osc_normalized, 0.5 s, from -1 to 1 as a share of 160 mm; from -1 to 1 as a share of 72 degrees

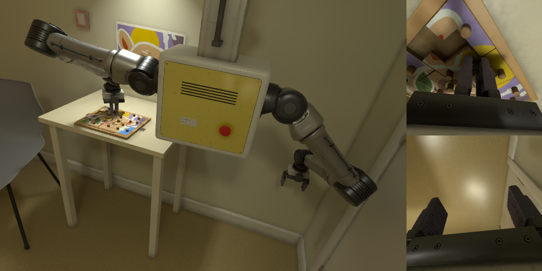R 325 -442 588, 0 0 -100, 0 -100 0, 94. L 301 513 790, 0 0 -100, 61 -79 0, 10. Base. Camera -719 -86 1340, 87 11 -49, 21 -97 14

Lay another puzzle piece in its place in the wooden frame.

[0.000, 0.000, 0.000, 0.000, 0.000, 0.000, -1.00, -0.001, -0.013, -0.024, 0.000, 0.000, -0.003, 0.46, 0.000, 0.000, 0.000]
